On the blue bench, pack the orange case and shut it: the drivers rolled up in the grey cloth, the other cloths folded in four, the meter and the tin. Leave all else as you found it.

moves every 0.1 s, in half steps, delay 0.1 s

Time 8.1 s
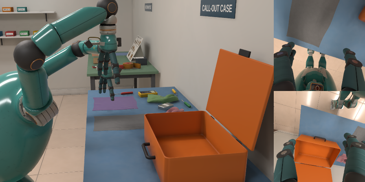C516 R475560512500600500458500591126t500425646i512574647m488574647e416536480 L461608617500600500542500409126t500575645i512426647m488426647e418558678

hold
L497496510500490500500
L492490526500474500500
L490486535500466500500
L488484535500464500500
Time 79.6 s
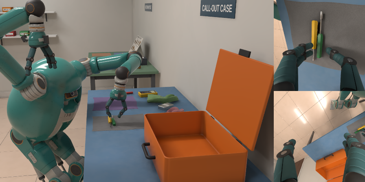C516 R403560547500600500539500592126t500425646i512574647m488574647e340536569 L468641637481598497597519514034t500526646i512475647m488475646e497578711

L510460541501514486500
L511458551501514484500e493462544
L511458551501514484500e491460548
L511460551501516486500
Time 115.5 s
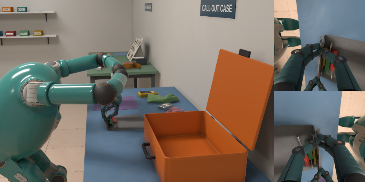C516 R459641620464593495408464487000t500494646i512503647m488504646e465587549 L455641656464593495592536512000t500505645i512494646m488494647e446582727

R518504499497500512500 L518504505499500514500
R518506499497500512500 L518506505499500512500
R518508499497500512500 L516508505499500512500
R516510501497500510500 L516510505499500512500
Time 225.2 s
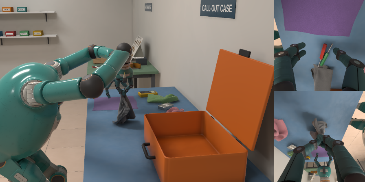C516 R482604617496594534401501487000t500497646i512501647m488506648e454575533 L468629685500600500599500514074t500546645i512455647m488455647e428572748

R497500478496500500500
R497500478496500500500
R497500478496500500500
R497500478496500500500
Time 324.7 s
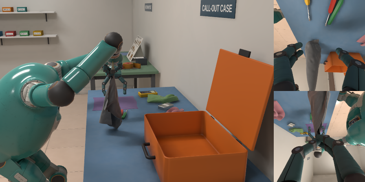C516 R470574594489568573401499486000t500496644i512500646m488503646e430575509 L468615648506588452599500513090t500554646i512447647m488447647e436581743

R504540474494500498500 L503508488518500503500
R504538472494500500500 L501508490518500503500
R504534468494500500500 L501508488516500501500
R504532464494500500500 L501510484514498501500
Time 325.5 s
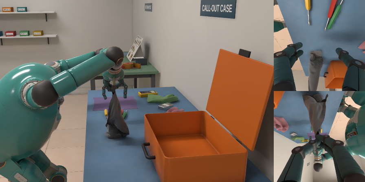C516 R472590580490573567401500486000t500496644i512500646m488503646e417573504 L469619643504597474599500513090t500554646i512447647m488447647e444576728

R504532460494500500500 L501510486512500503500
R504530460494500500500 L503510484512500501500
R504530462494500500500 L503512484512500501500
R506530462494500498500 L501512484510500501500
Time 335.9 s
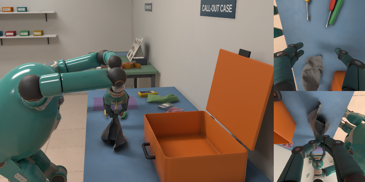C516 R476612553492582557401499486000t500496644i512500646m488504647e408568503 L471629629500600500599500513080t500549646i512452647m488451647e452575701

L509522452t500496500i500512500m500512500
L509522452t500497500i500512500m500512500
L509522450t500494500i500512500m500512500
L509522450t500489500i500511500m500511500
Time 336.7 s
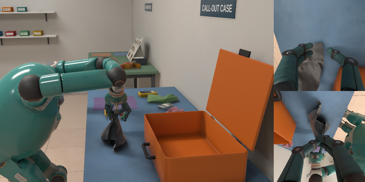C516 R476612553492582557401499486000t500496644i512500646m488504647e408568503 L475639607500600500599500513036t500529646i512475647m488475647e452581679

L503522488t500495498i500503499m500503499
L501524486t500489497i500506498m500506498
L503522486t500498500i500501500m500501500
L503520488t500502501i500498501m500498501
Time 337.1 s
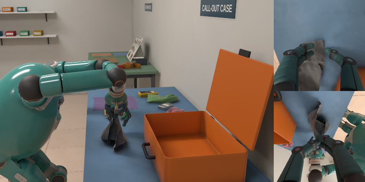C516 R476612553492582557401499486000t500496644i512500646m488504647e408568503 L476644604500600500599500513026t500522644i512479646m488479646e452584675

L500518494
L500512498
L500510500
L500510500
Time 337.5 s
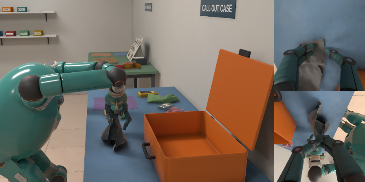C516 R476612553492582557401499486000t500496644i512500646m488504647e408568503 L476647602500600500599500513029t500524645i512478647m488478646e452586673

L500510500
L500508500
L500506500
hold
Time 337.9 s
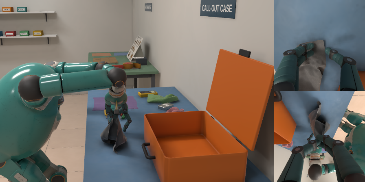C516 R476612553492582557401499486000t500496644i512500646m488504647e408568503 L476649602500600500599500513029t500524645i512478647m488477646e452587673

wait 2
L500500500
L500502500
L500504500
L500504500
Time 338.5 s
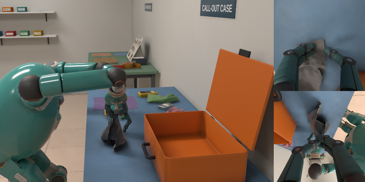C516 R476612553492582557401499486000t500496644i512500646m488504647e408568503 L476650602500600500599500513029t500524645i512478647m488477646e452587673

L500504500
L500506500
L500506500i500499500
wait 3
Lt500496500i500504500m500504500
hold
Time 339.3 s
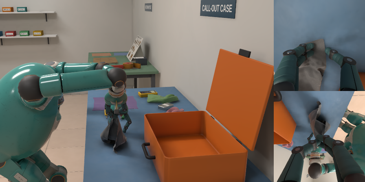C516 R476612553492582557401499486000t500496644i512500646m488504647e408568503 L476651602500600500599500513029t500524645i512478646m488478646e452588673

Lt500496500m500504500
Lt500496501i500503501m500504501
Lt500496501i500503501m500504501
Lt500495500i500503500
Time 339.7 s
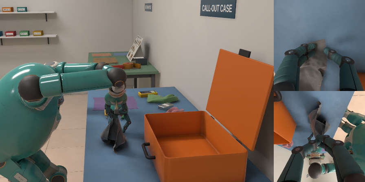C516 R476612553492582557401499486000t500496644i512500646m488504647e408568503 L476651602500600500599500513020t500519645i512482646m488482646e452588673

Lt500494500i500504500m500505500
Lt500494500i500505500m500505500
Lt500495500m500505500
Lt500494500i500504500m500505500
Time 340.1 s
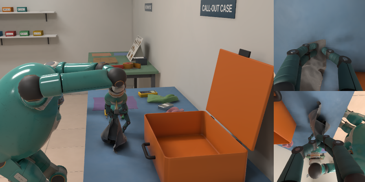C516 R476612553492582557401499486000t500496644i512500646m488504647e408568503 L476651602501600500599499513010t500514646i512486646m488487647e452588673

Lt500494500i500504500m500505500
Lt500494500i500504500m500505500
Lt500494500i500504500m500505500
Lt500494500i500504500m500505500
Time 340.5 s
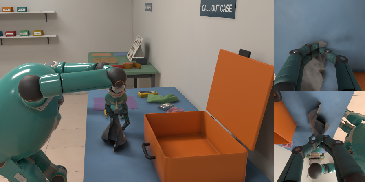C516 R476612553492582557401499486000t500496644i512500646m488504647e408568503 L477651602501600500599499513000t500508646i512491646m488493647e452588673

Li500504501m500506500
L498506500t500495499i500505500m500506499
L498506500t500498499i500506500m500502499
Lt500492497i500505498m500506498
L500506500t500482491i500512494m500514493
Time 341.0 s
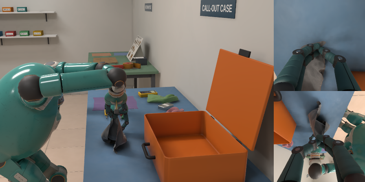C516 R476612553492582557401499486000t500496644i512500646m488504647e408568503 L476650602501600500599499513000t500506647i512495648m488494648e452588673

Lt500474484i500518489m500521489
Lt500471481i500521488m500524487
Lt500472482
Lm500523488
hold
hold
hold
L500506500
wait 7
R504498500 L500486508494500500500
R506494500 L497468514488500499500
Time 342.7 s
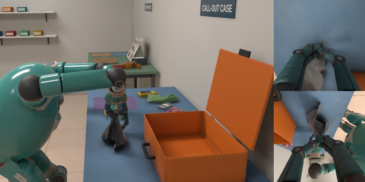C516 R476611553492582557401499486000t500496644i512500646m488504647e408568503 L476650602500600499599500513000t500504646i512495647m488496647e452588673

R504492502500502498500 L499458516486500499500
R502492502 L499458516486500499500
R504492500 L497458514484500499500
R506492500 L497458516484500499500
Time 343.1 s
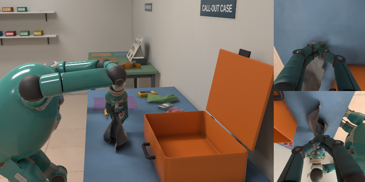C516 R477610553493582557401500487000t500496644i512500646m488504647e408568503 L476641605501599489599500513000t500504646i512496647m488496647e453585683

R504490502 L497456520486500499500
R504488504 L497456522486500497500
R504486506 L495456522486500497500
R504486506 L495456524486500499500
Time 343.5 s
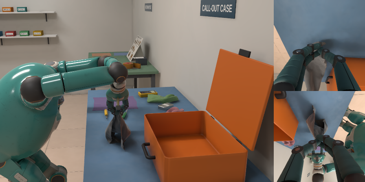C516 R478607554493582557401500487000t500496644i512500646m488504647e409569503 L475632609503597477599500513000t500504646i512495647m488496647e454582693

R504486506 L494456526486500499500
R504486506 L495456524486500499500
R502486506 L495456524486500499500
R504486506 L497456524486500499500
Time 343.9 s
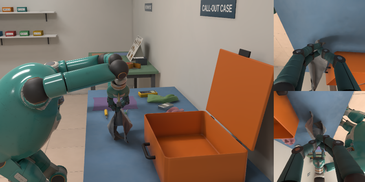C516 R478604555493582557401500487000t500496644i512500646m488504647e411570503 L474622614504594467599500513000t500503646i512496647m488496647e452579704

R504486506 L497456524486500499500
R504486506 L495456524486502499500
R504486506 L495456524486502497500
R504486506 L495456524486500497500
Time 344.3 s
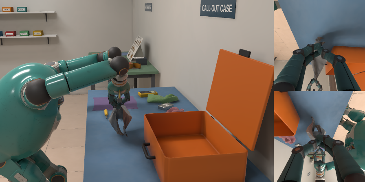C516 R479601557493582557401500487000t500496644i512500646m488504647e413571503 L473612619505590457599500513000t500503646i512496647m488496647e450578713

R502486506 L495456524486500499500
R502486506 L495456524486500499500
R504486506 L497456524486500499500
R504488504 L497458522486500499500
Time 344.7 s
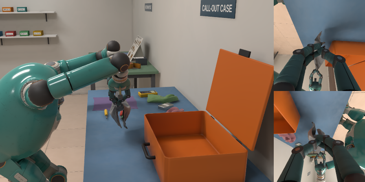C516 R480598558493582557401500487000t500496644i512500646m488504647e415573503 L472602624507585448599500513000t500503646i512496647m488496647e447577722

R502492502 L497474512
L498492504
hold
hold
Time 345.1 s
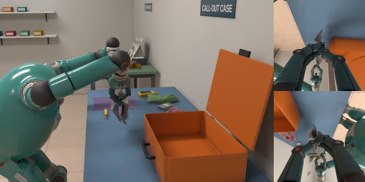C516 R480596559493582557401500487000t500496644i512500646m488504647e417573504 L471597627507582444599500513000t500503646i512496647m488496647e445577726

hold
L500500504
L500500508
L499500512
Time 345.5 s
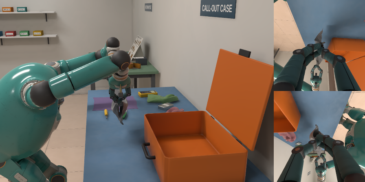C516 R480596559493582557401500487000t500496644i512500646m488504647e417573504 L471597627507582444599501513000t500503646i512496647m488496647e445577726

L499500512
L499500512
L497502510
L497502510
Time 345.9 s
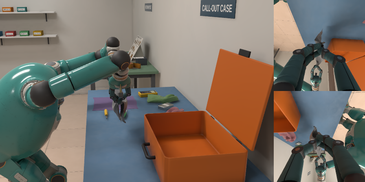C516 R480596559493582557401500487000t500496644i512500646m488504647e417573504 L471597630507582444599501513000t500503646i512496647m488496647e444577728

L499500512
L499498512
L497500512
L497500512
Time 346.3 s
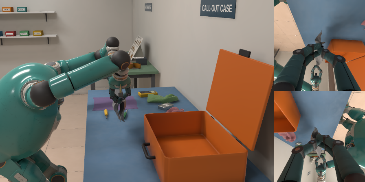C516 R480596559493582557401500487000t500496644i512500646m488504647e417573504 L470597632507582444599501513000t500503646i512496647m488496647e443578730

L499500512
L499500510
L497500510
L497500512
